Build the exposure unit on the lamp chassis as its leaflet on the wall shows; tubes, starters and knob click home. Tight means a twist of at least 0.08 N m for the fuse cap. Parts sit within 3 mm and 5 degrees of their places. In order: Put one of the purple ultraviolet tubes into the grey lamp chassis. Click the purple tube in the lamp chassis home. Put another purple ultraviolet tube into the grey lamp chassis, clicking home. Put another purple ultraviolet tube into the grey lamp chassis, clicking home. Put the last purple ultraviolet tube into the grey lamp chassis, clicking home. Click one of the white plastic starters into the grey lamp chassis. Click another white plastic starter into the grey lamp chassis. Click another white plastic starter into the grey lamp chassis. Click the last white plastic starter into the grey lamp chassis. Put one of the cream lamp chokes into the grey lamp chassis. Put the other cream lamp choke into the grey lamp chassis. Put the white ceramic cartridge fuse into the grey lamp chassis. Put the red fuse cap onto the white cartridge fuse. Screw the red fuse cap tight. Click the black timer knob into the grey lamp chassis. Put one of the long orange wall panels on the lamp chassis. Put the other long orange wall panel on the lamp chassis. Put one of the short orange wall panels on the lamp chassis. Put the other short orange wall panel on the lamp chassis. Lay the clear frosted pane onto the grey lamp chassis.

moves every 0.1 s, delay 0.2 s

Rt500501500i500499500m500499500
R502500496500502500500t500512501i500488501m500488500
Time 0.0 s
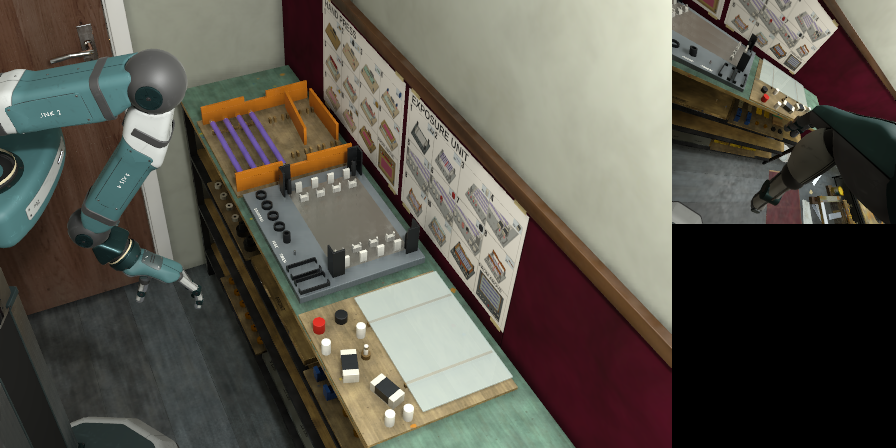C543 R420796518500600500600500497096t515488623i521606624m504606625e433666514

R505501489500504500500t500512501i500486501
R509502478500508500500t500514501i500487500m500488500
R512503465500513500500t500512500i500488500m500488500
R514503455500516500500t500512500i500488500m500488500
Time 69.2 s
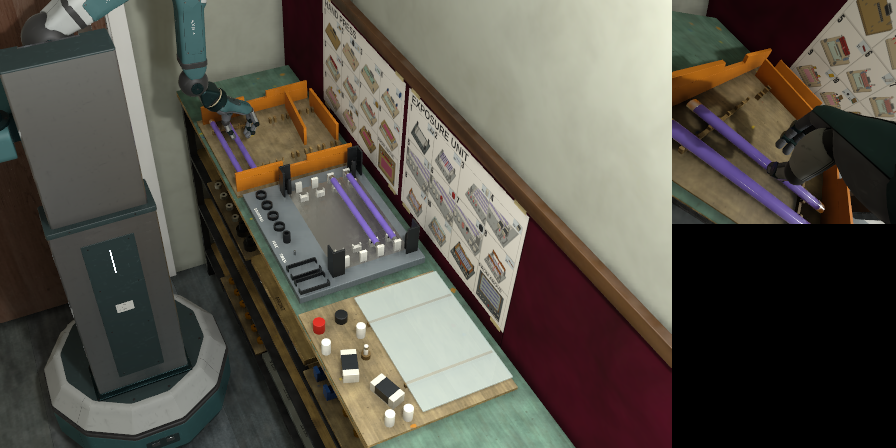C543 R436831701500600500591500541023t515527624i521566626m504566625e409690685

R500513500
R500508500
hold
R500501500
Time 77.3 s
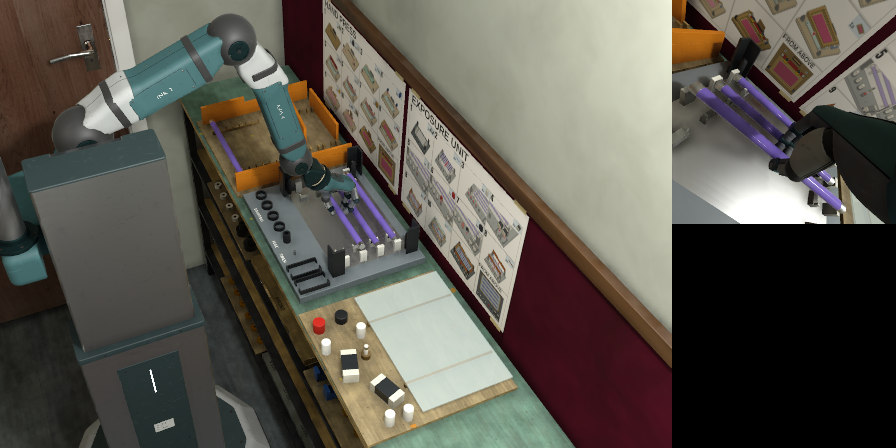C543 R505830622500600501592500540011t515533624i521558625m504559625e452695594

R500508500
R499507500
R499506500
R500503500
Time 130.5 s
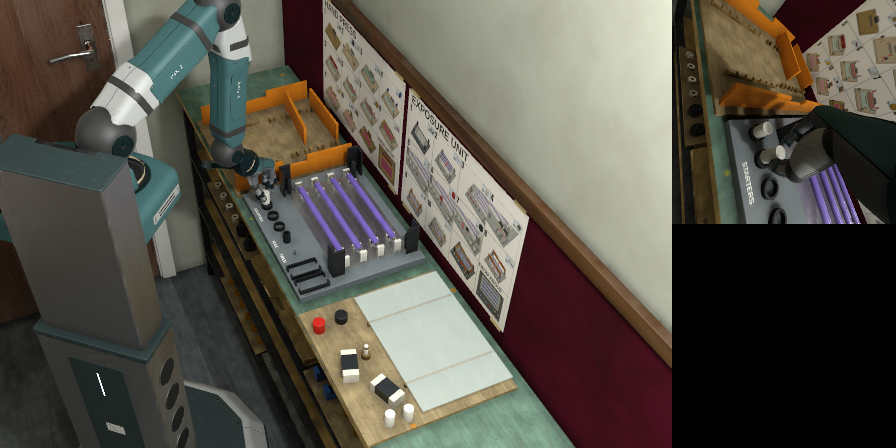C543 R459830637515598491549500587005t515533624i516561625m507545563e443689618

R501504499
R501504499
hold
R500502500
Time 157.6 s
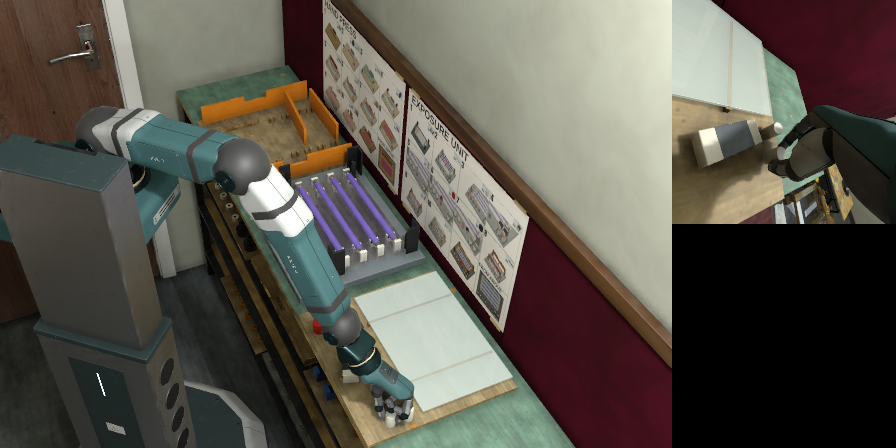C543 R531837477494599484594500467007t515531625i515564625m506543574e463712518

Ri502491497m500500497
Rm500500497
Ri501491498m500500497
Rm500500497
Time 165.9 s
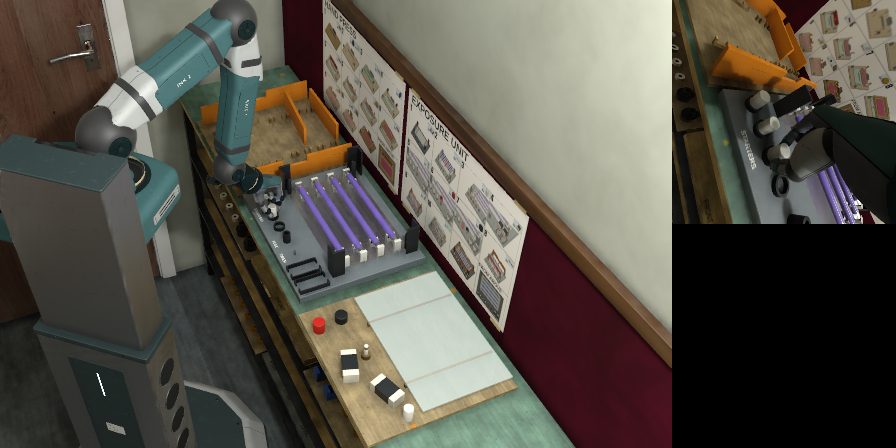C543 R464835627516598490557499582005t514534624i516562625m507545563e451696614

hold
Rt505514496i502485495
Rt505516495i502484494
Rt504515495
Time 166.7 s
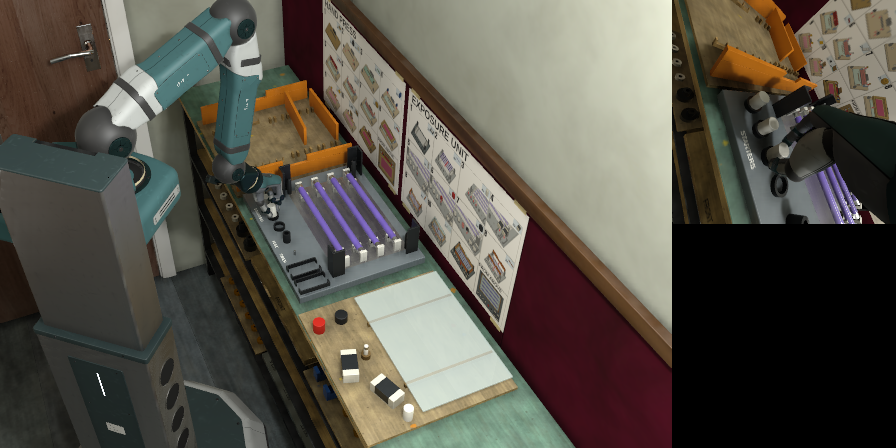C543 R463835627516598490557499582005t516533624i516562625m507545563e451695614

Rt501497500i500503500
Rt501496500i500503500
hold
Rt500497500m500500501
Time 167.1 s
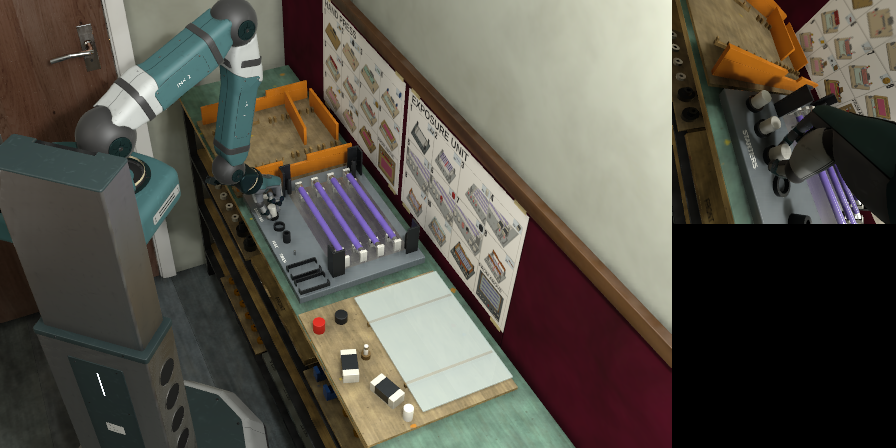C543 R463835626516598490557499582009t515531624i515565625m507545563e451696614

Rm500499505
R500499501t500498500i500501500m500498507
R500495500m500500504
R500489500m500500502
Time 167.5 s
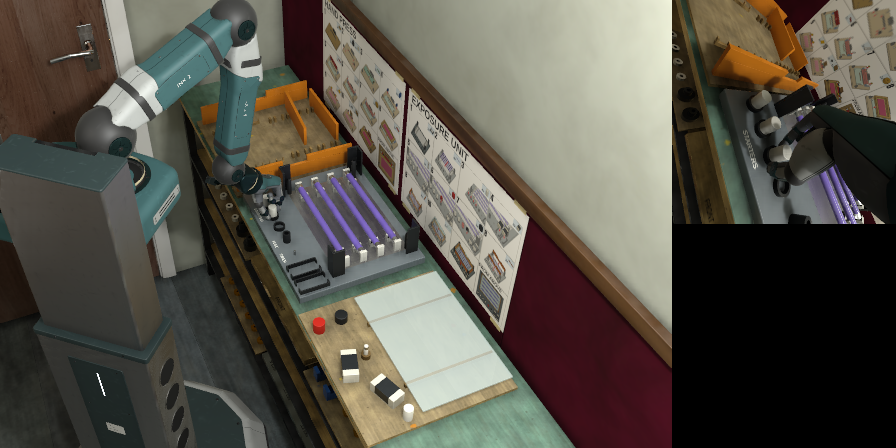C543 R463835627516598490557499582013t515527624i515567625m507544566e451696614

R500486500501504503500m500500502
R501486500503508505500
R502489500504509505500m500500502
R501492500503508505500m500500502
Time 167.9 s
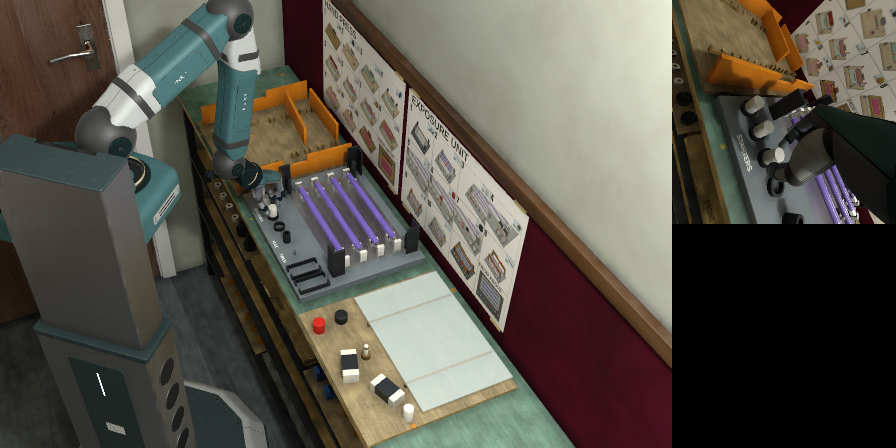C543 R463831627513599491560499580014t515527624i515568625m507543570e450692613

R500496500502505503500m500500502
R500498500m500500502
Rm500500502
Rt500504500i500496500m499501502
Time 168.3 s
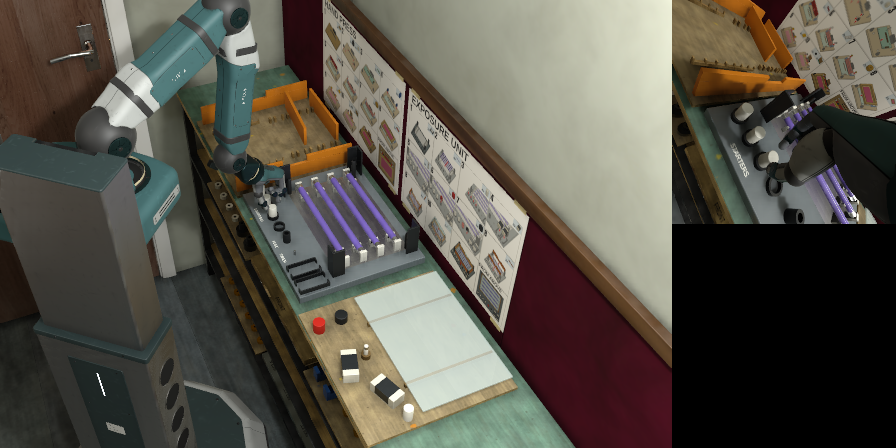C543 R463828627507600494568500574014t515527624i515568625m507543572e449687611

hold
Ri500496500
Rt499503500i500496500
Ri500496500
Rt500503500i500496500
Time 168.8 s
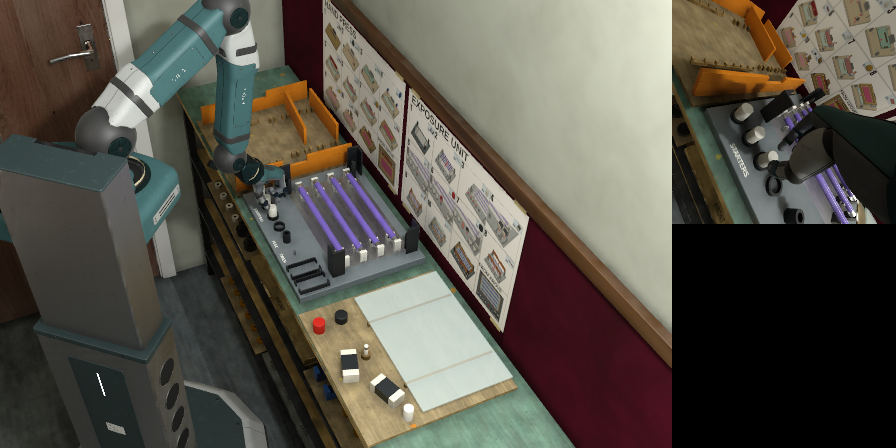C543 R463828627507600494568500574009t516530624i515564625m506543574e449687611

Rt500503500i500495500
Rt500503500i500495500
Rt500503500i501495500
Rt500503500i501495500
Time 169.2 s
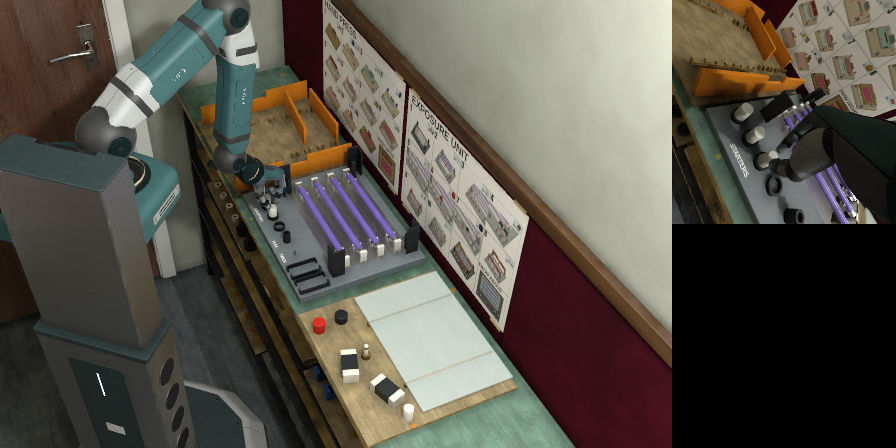C543 R463828627507600494568500574003t515533624i516559625m506544574e449687611

Rt500503500i501495500
Rt500503501
R500501500t500502500i500496499
R500503500t501507498i501492497m501500497
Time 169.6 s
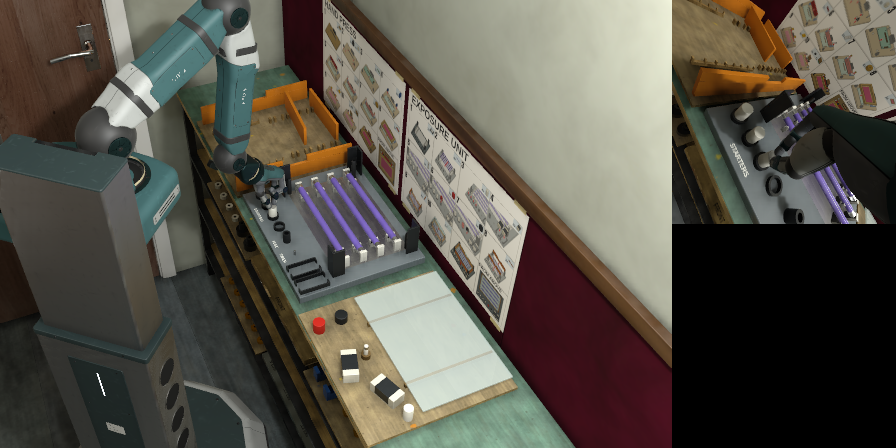C543 R463828627507600494568500574000t515537624i517553626m506544574e449687611

R500505500t501511496i502488496
R499507499t500507498i501493498m500500497
R499510499499500501500t500505498i501495498m500500497
R500512499t500506499i501493498m500500497
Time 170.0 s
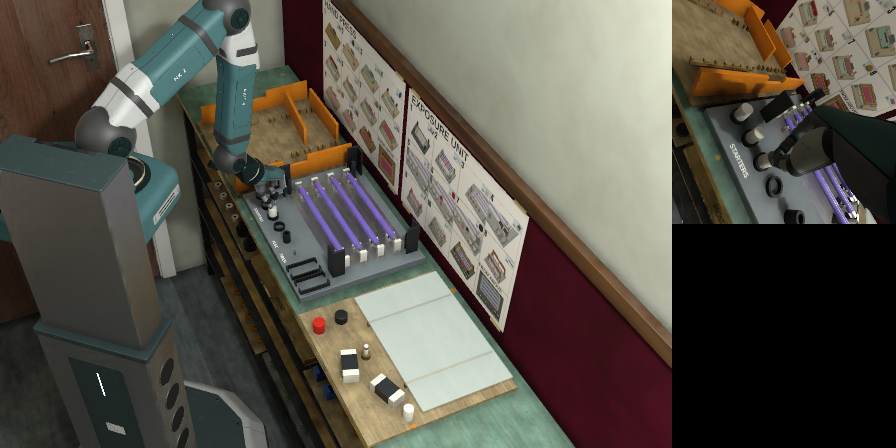C543 R464828627507600495568499574000t515539624i517550625m506544572e449688611

R499513499t501508498i501493498m500500497
R499514499
hold
R499514499
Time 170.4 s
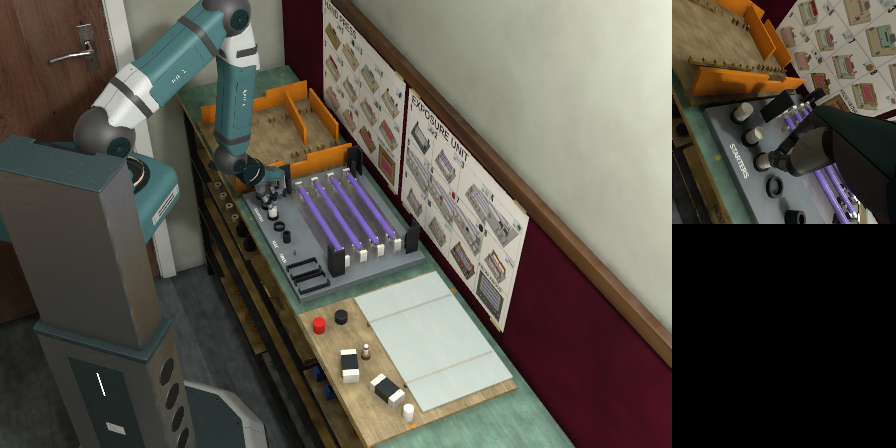C543 R464829627507600495568499573000t515538625i517549625m506544568e449688612

hold
hold
R499510499
R499506499
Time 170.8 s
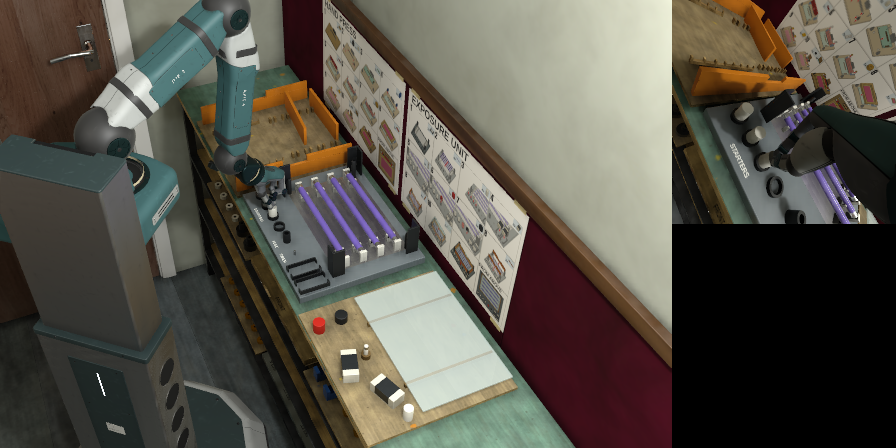C543 R464829627507600495568499573000t515538624i517549625m506544568e449688611

R499503499
R499500499t501508498i501494498
R499499499t501503499i500500499m500500501
Rt501494499i499512501m500500504
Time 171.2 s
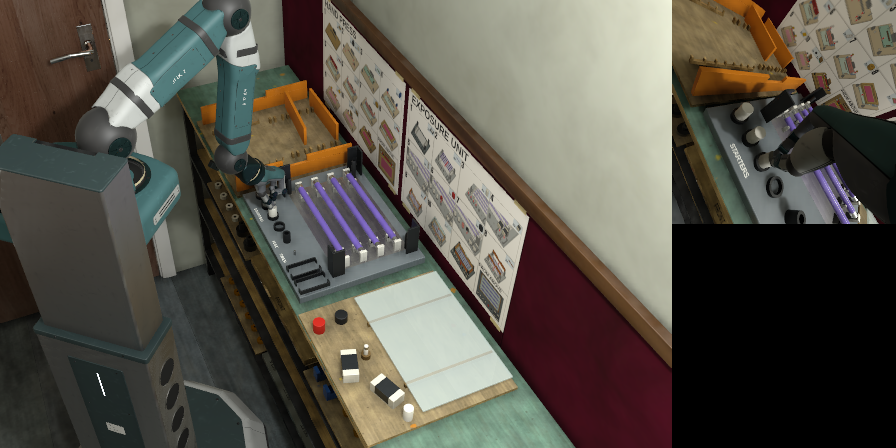C543 R464829627506600494568500574000t515538625i517548625m506544568e449688611

Rt501489500i498520502m500500506
Rt500489500i498520501m500500505
Ri499511499
Ri500502499
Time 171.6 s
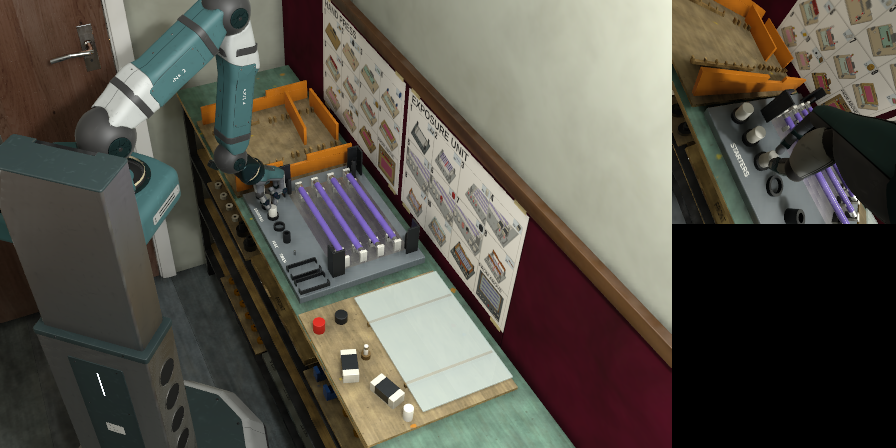C543 R463828627506600494568500574007t516531624i516562626m506544572e449688611

hold
R500501499
R500506500
R500510500
R500512500
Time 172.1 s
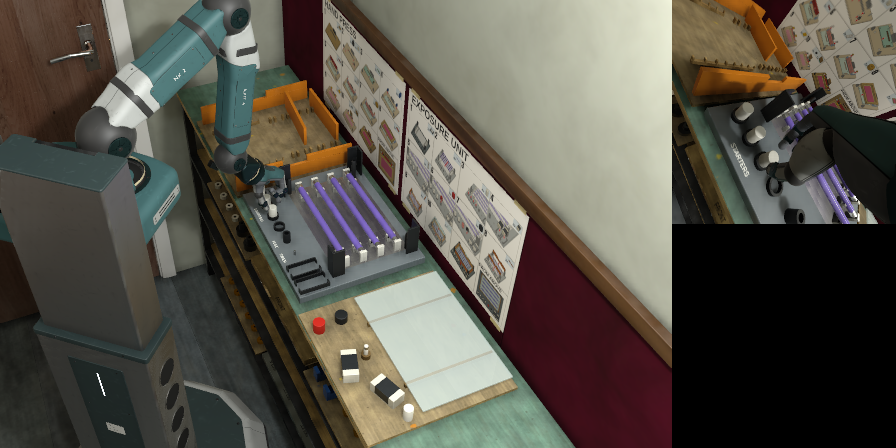C543 R463829627506600494568500574014t515526624i515568625m506544574e449688611

R500511500
hold
hold
R500500500
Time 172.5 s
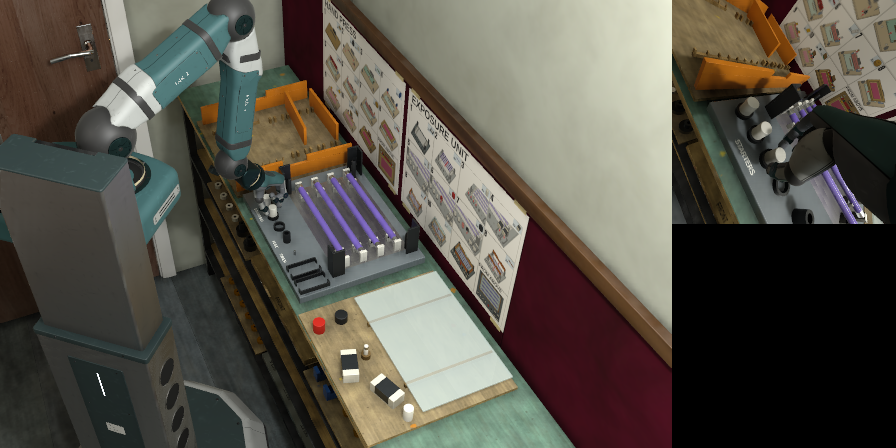C543 R463833627506600494568500574014t515526624i515568625m506544574e451692613

Rt500505500i500495500
hold
Rt500505500i500495500
Rt500499500i500494500
Rt500502499i500497499
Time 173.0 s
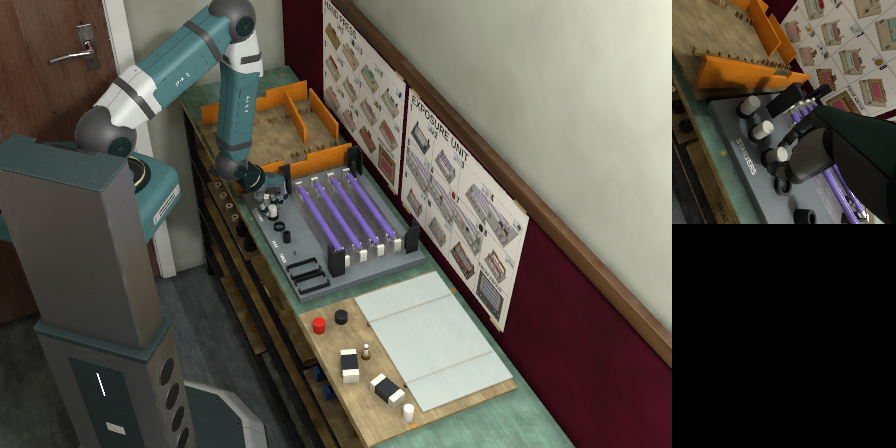C543 R463833627506600494568500574009t515530624i515564626m506544574e451693613

Rt501507498i501493498m500500498
Rt501511497i502491496m500500497
Ri502490497m500500497
Rt500510497m500500497
R500497500m500500497
Rm500500497
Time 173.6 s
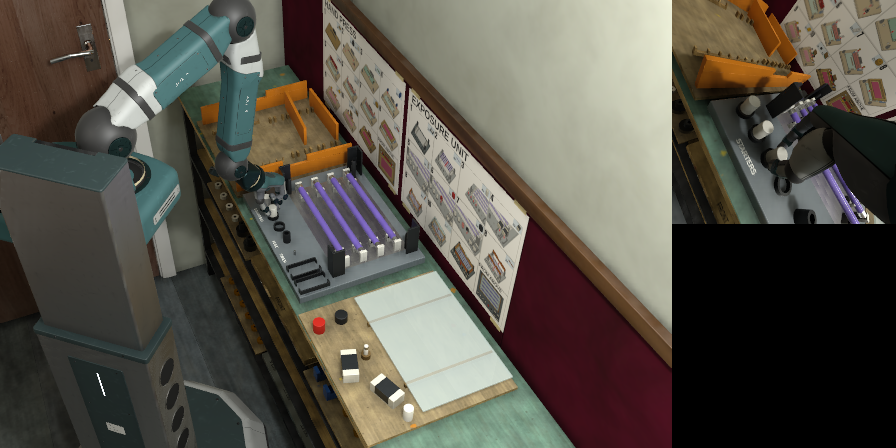C543 R463834627506600494568500574007t515531624i516562625m506544571e451693613

Rm500500497
hold
Rt501510498m500500497
hold
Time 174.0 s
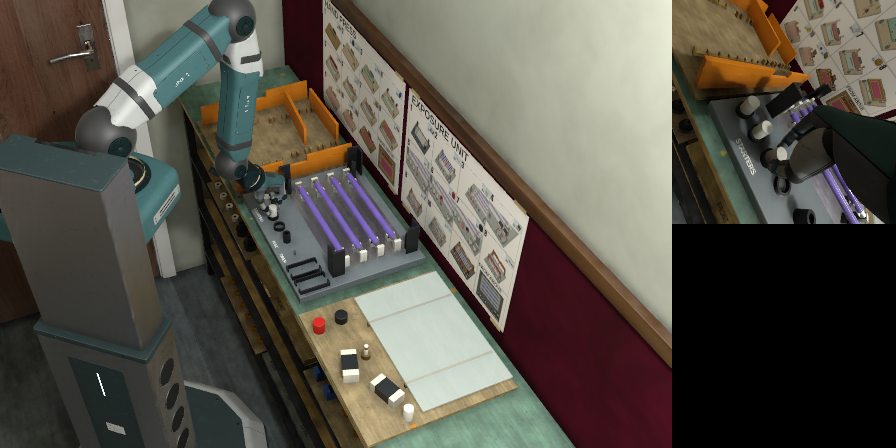C543 R463833627506600494568500574007t515531624i516562626m507544567e451693613

Rt500505499i500495499m500500499
Rt500500499i500501500m500500502
R500498500t500498500i500502500
Rt500496500i500504500
Rt500496500i500504500
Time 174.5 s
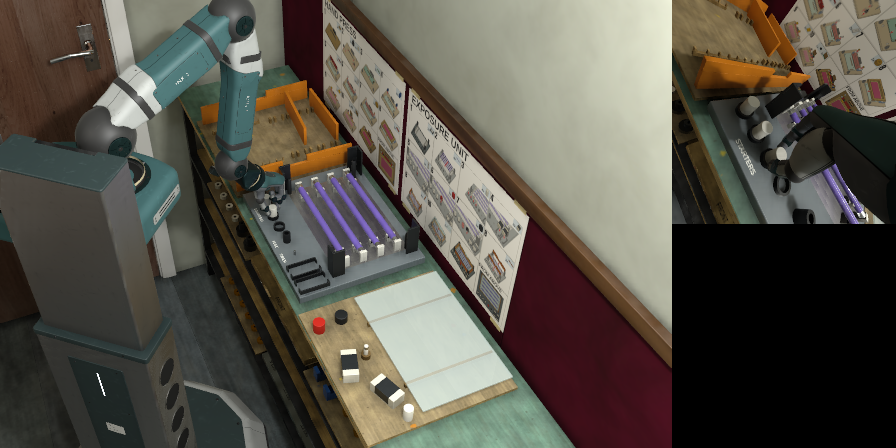C543 R463833627506600494568500574008t515530624i516563626m507544566e451692613

Ri500504500
Rm500500502
R499500500
R499496500i499501500m500500506
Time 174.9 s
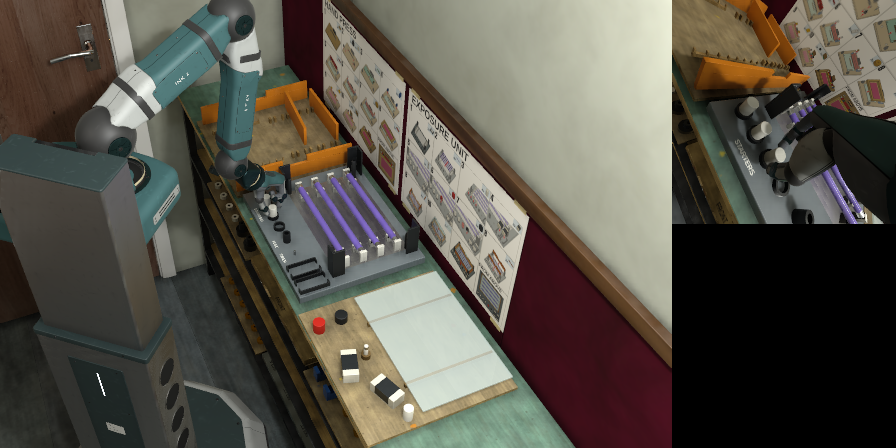C543 R463833627506600494568500574015t515526624i516567626m507544567e451692613

R500490500t500499500i499500500
R502480497500501500500m500499503
R504469493500502500500m500500502
R508466485500505500500
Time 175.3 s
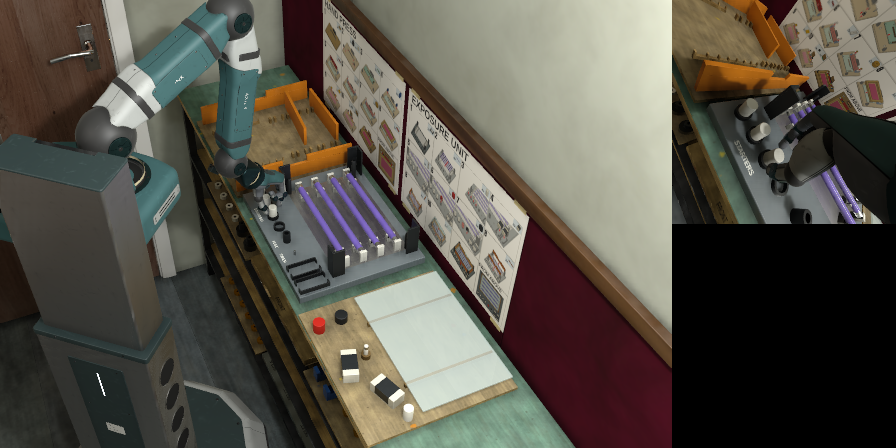C543 R463831627506600494568500574016t515526624i515569626m507544572e450690612

R513469475500508500500
R519478464500511500500
R524487456499514499500
R526495452499515499500
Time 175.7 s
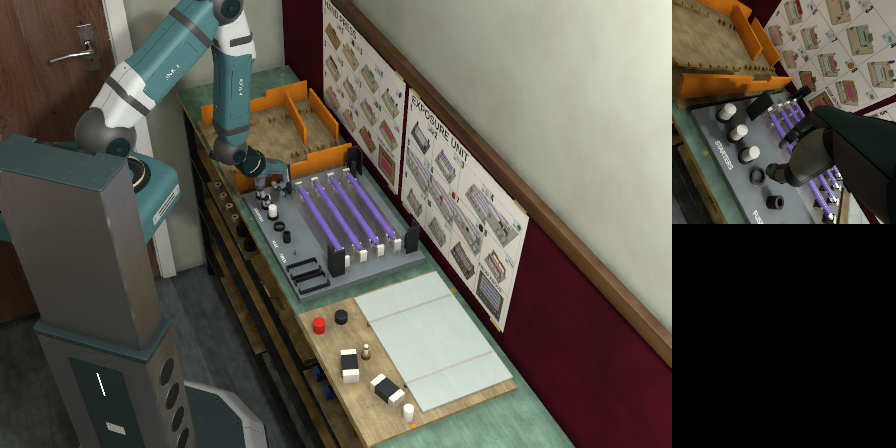C543 R466818621506600494573500569016t515525624i515569626m507544574e447677603

R527499449499516499500
R527500448499516499500
R528500447498516500500
R528500447498515500500
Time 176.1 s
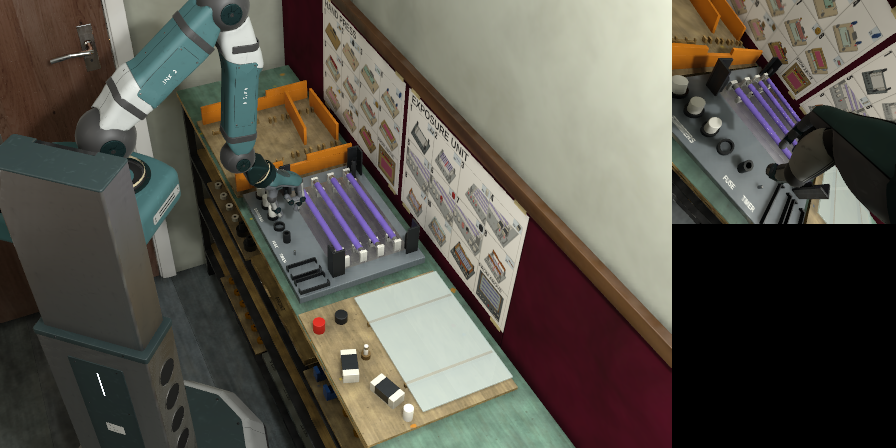C543 R476814602505600492586500552016t515525624i515569626m507544574e452673589

R528500447499515499500
R527500447499515499500
R527500447498514499500
R527500447498513500500
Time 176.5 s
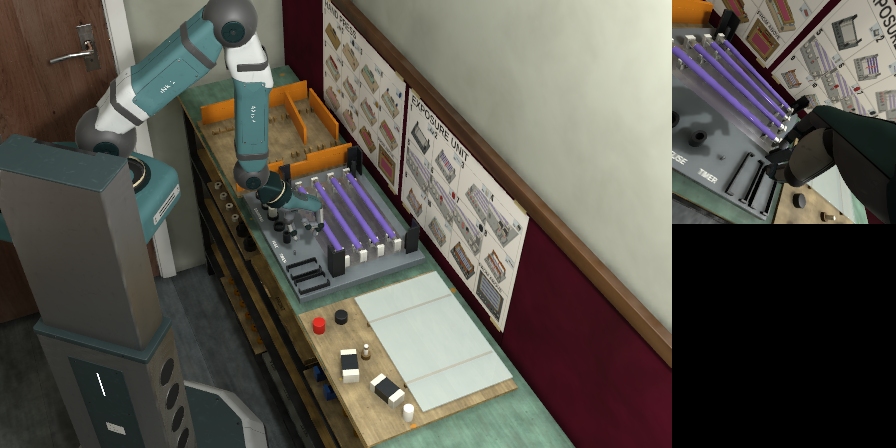C543 R487814581503599490595500531016t515525624i515569626m507544574e456673574

R527500446498512500500
R527500446498512500500
R527500447499511499500
R527500447499511499500t500499500i500500499
